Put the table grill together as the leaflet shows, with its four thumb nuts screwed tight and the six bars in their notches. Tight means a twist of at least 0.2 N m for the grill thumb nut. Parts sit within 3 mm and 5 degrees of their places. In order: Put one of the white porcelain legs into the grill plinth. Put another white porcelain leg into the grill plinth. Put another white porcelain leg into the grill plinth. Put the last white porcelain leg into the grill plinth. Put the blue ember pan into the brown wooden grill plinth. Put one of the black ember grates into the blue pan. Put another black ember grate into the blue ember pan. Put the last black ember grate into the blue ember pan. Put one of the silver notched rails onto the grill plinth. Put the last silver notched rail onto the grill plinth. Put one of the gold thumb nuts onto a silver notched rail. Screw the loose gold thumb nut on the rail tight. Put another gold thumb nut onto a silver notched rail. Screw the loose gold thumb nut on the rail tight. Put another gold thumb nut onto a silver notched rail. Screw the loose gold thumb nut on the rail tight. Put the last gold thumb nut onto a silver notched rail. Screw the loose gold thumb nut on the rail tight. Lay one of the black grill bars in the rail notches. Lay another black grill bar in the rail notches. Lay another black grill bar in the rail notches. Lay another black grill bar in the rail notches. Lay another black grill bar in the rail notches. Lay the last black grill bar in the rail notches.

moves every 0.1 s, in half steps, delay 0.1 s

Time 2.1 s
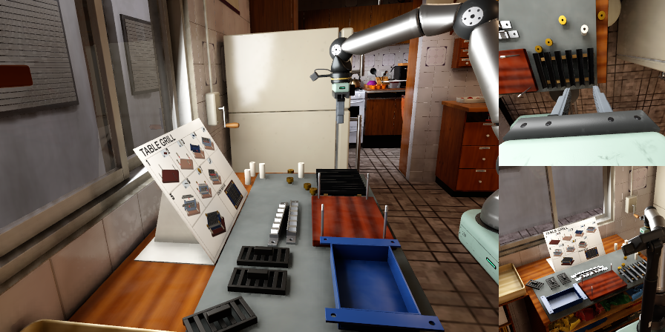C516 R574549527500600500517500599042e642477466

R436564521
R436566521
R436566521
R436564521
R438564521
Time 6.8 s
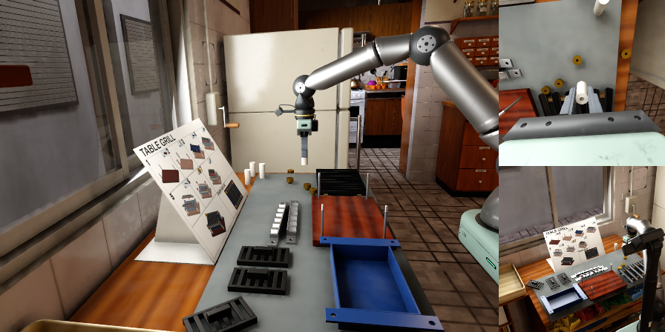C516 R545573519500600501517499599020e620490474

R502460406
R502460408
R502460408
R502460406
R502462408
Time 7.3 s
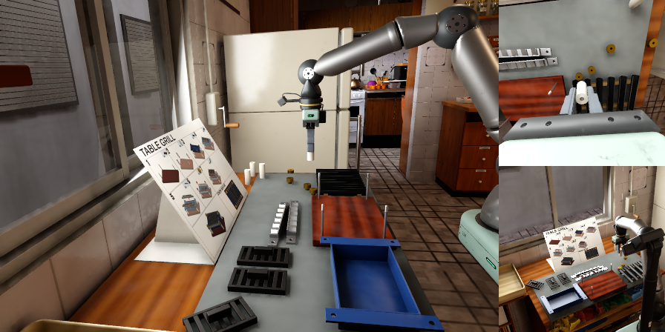C516 R546562493500600500517500599020e627481461

R503472421
R501486439
R500508463
R500522484
R501518496
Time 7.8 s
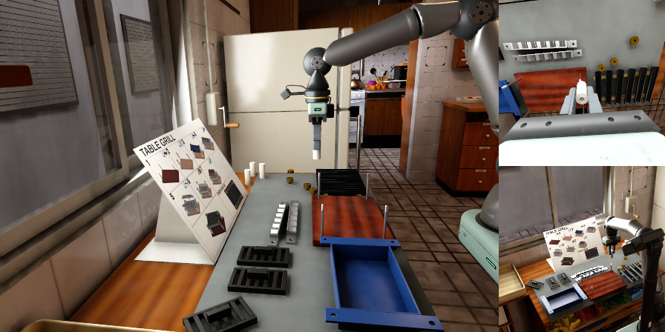C516 R546557474500600500517500599020e632477453

hold
hold
hold
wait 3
R504516499
R509532498
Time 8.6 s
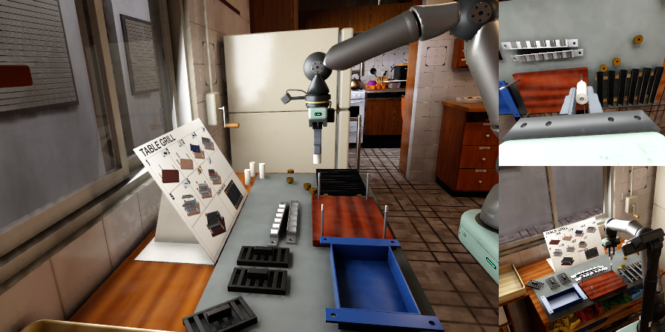C516 R546559473500600500517500599020e631477453

R507534497
R504528499
R502528498
R500532500
R500546500
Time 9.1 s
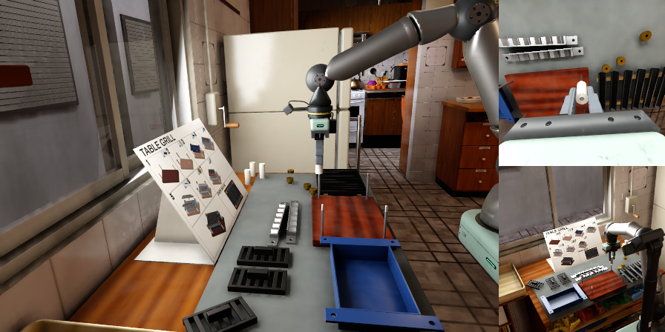C516 R548568473500600500517500599020e630478453

R500560500
R500564500e480514518
R500560500e480514518
R502544500
R500526500
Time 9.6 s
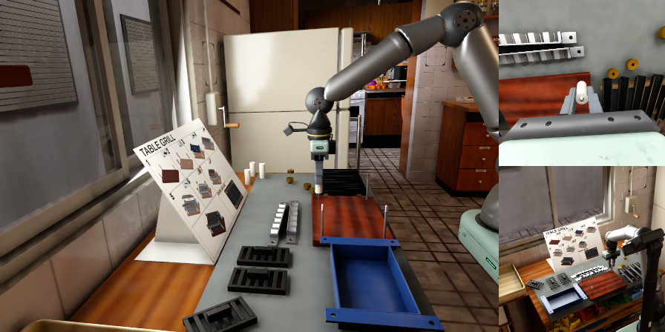C516 R548583473500600500517500599020e625481457

R500512500
hold
hold
R500502500498500500522
hold
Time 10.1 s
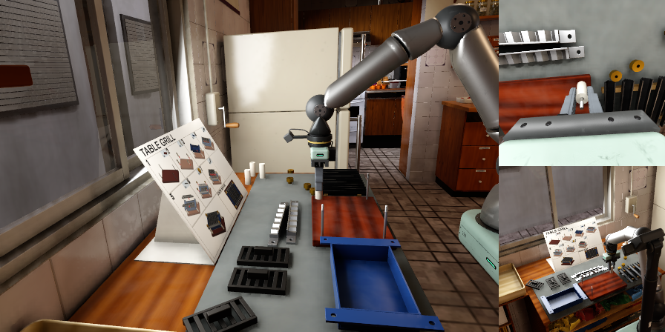C516 R548587473500600500517500599020e624482457

R500502500500500500500
hold
R500488500
R500470500
R500446500
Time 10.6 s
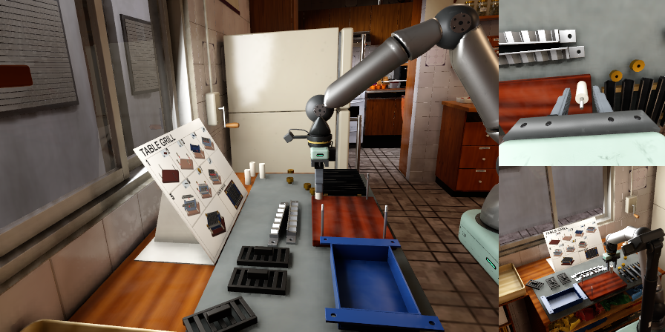C516 R548586473500600500517500599042e624482457

R498422502
R493422515500498502500
R482440533499496504500
R471470555501494506500
R461498575502492511500
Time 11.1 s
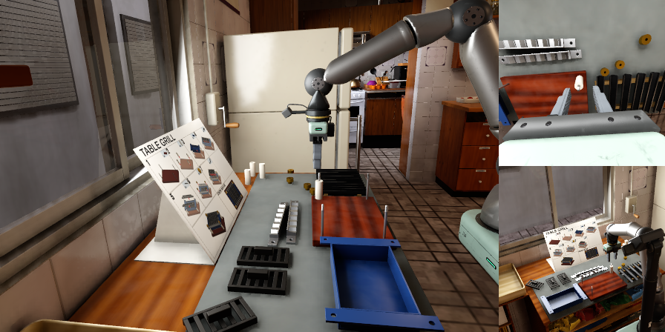C516 R546568476498600500515501599042e629479456

R454514586501492513500
R453520590499490514500
R454520588501490515500
R456520589501492515500
R454520588501490515500
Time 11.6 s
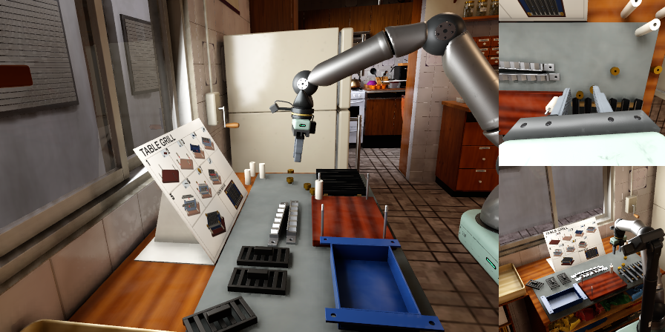C516 R534571499487599500507501600042e621486467

R453520590501490513500
R452520588501492513500
R452520586501490515500
R454520586501490515500
R457518585501492515500
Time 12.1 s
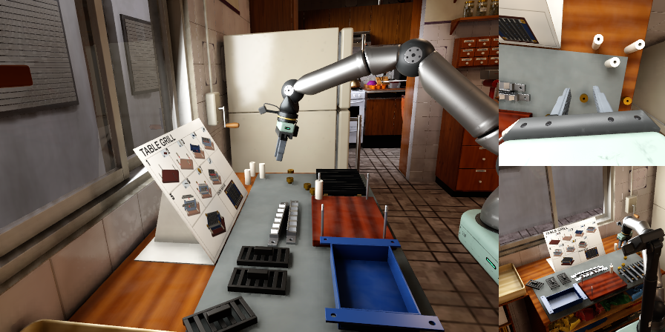C516 R521576524475597498497501600042e613500483

R462516571501492513500
R472512551500494508500
R481506529501498506500
R493502513
R500500502
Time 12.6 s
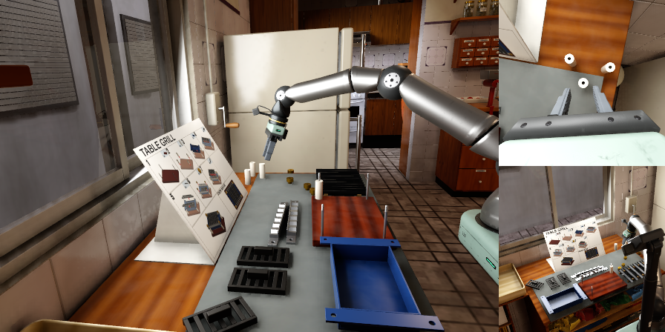C516 R512580541466594496491500600042e607515494

hold
hold
hold
R494514499
R490528500
R484540498
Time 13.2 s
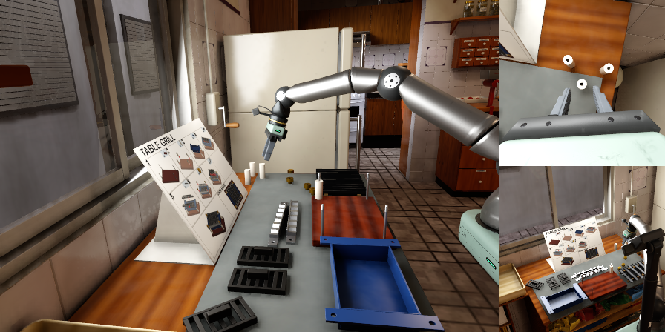C516 R511581541466594497491500600042e607516494

R484544498
R486538499
R490524500
R496512499
hold
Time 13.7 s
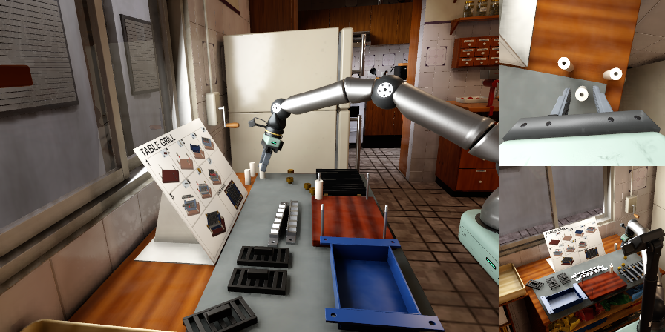C516 R508591541466594497491500600042e603522495

hold
R500500500
R500500500500500500473
hold
hold
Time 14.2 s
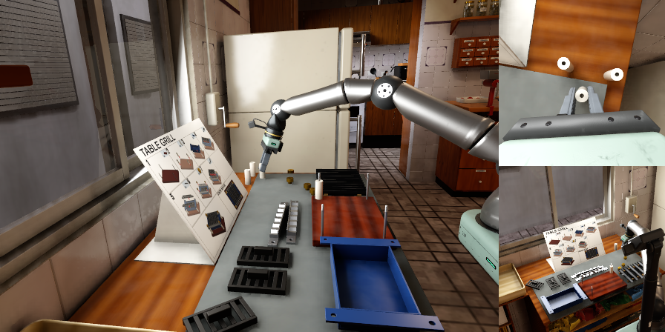C516 R508592541466594497491500600020e603522495

hold
R500498500
R500484500500500500493
R500466500500500500504
R500452500
R500450500
R500470500
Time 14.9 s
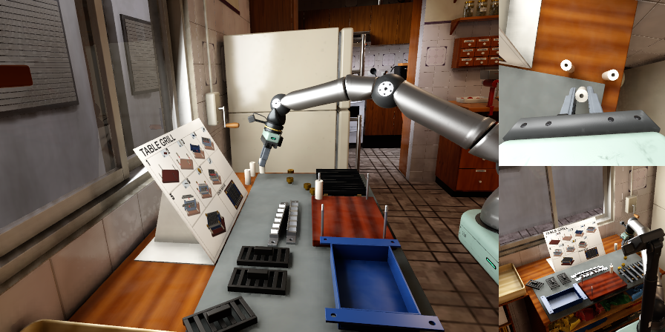C516 R508585541466594497491500600020e603520494

R498490500
hold
R500500500
hold
hold
hold
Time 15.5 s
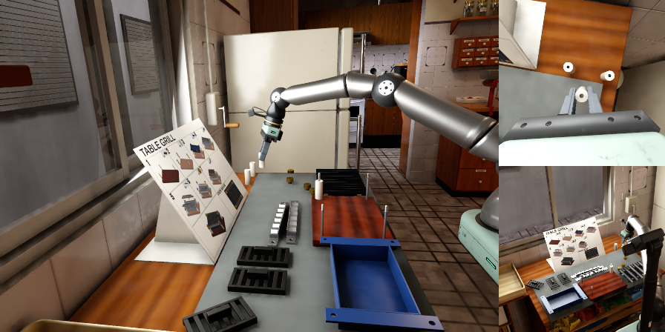C516 R507581541466594497491500600020e603520494

R513494487
R529488470
R550478452
R565476437
R571472430
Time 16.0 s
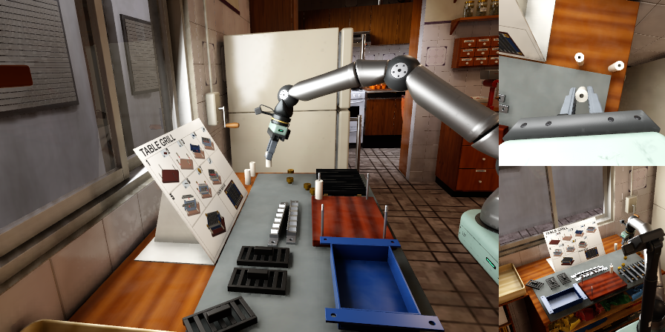C516 R515578533465594497491500600020e610508490

R571472428
R571474428
R571474428
R571474430
R571472430
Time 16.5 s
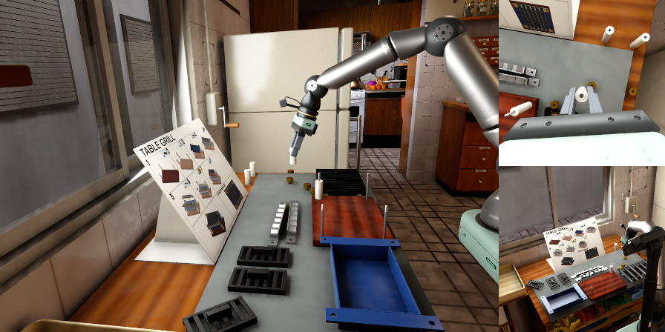C516 R535571513465594497491500600020e629486476

R571472428
R571472428
R569472427
R569472427
R571474430
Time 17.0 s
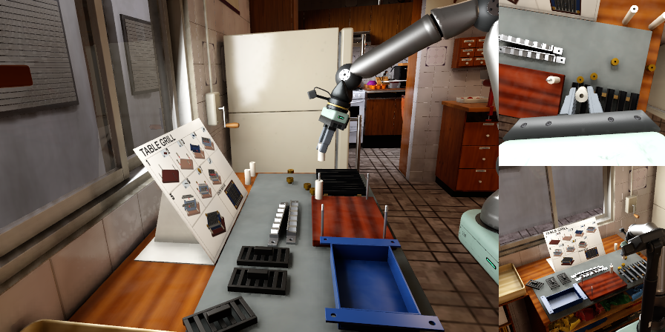C516 R555563493465594497491499600020e647473457

R571472430
R569472427
R567474429
R561480438
R550490450e545506436
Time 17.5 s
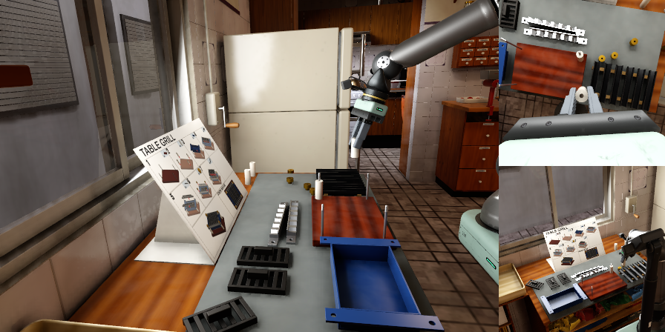C516 R575556473465594498491499600020e666469434

R530510468
R512524484
R503518497
hold
hold
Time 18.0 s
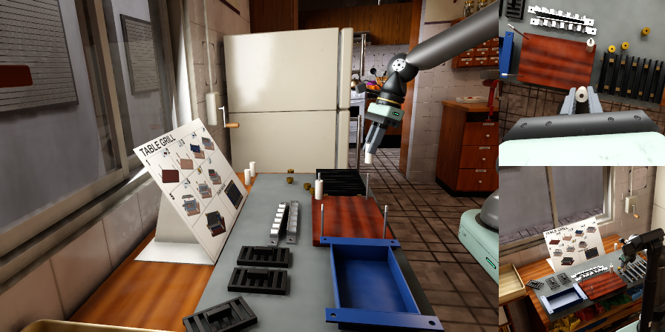C516 R581559467466594497491500600020e672470425

hold
R500500500
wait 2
R500518500
R498534498
R498534498
R500528498
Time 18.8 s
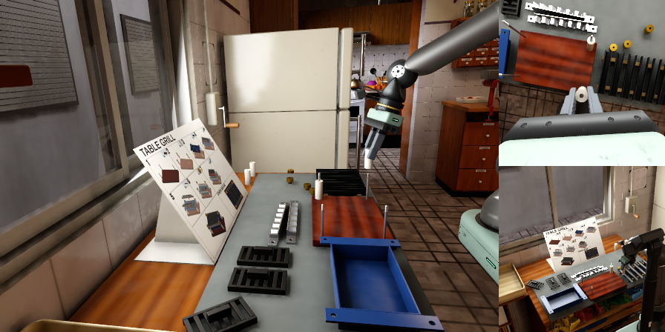C516 R580564467466594497491500600020e671470427

R500528498
R500532500
R500544500
R500560500
R500566500
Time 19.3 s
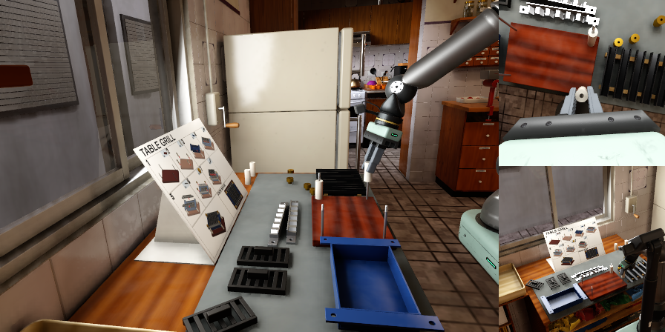C516 R580575467466594497491500600020e667469432

R502560500
R502542500
R500526500
R500512498
hold
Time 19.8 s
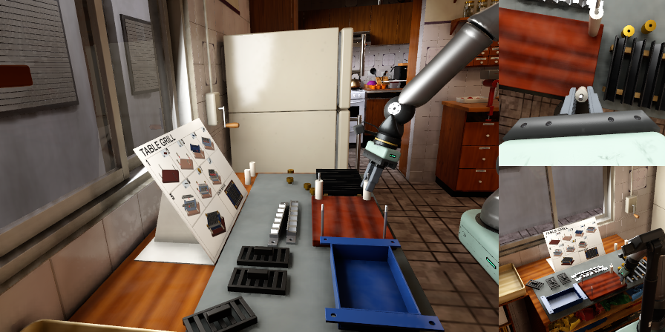C516 R580587467466594497491500600020e660469441

hold
hold
R500500500500500500522
hold
hold
hold
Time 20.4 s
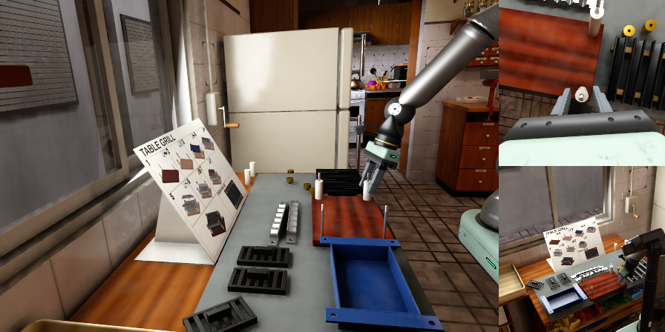C516 R580587467466594497491500600042e660469441

R502498500
R508480502
R512456501
R510428500
R501412504
R482424516500498502500
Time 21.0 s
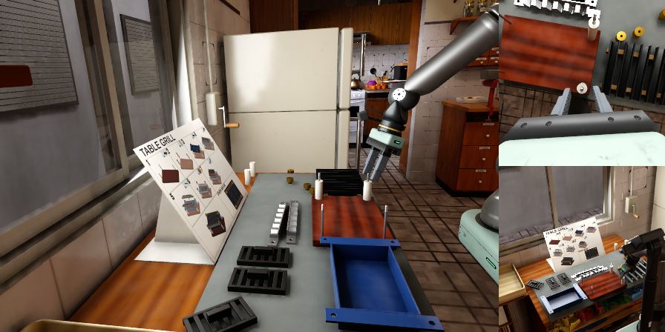C516 R582575467465594497491500600042e667469433

R462452531500496502500
R440484550497494503500
R423508563496492507500
R417520568498492508500
R417520568500492508500
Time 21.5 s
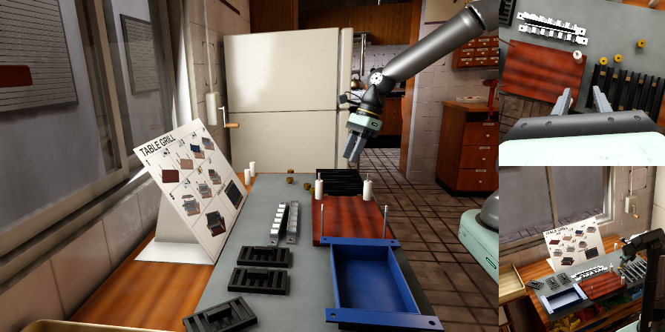C516 R568568479462592493486501599042e661469441

R415520567500494508500
R415522569498494508500e437530589
R415522567498492510500
R417520570500492510500
R415520567500494508500
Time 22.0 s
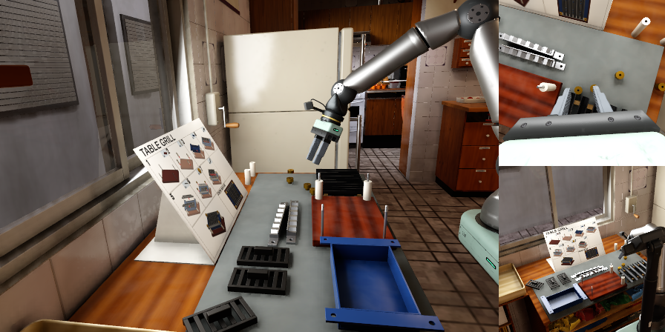C516 R545573498456589489479502598042e642476465

R415520567498494508500
R415520569498492510500
R415520569500492510500
R415520567500494508500
R416520565498494508500
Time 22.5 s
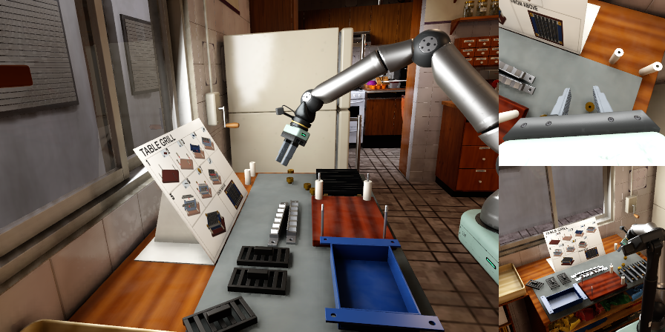C516 R521579517451586484471501596042e625492485

R415520567498494510500
R420518564500494510500
R438514548500494508500
R458510534
R478504518
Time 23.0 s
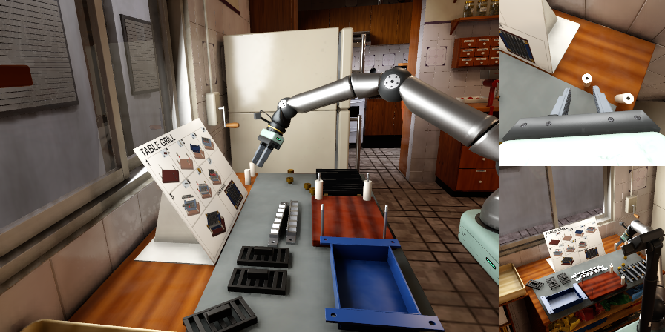C516 R502584533447582480466500594042e609517497

R491500504500500502500
hold
hold
R500500500
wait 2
R493512496
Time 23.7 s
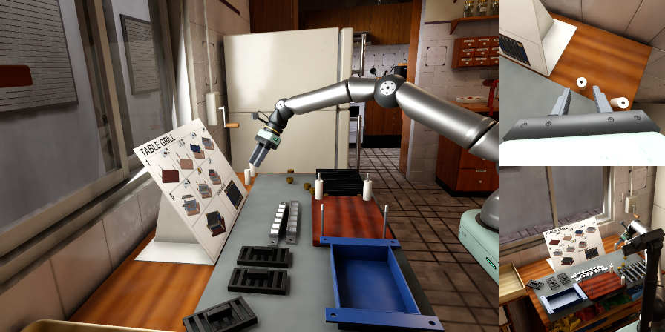C516 R500584535446582480466500594042e607521498

R483524494
R475536492
R474540490
R477534491
R485522495
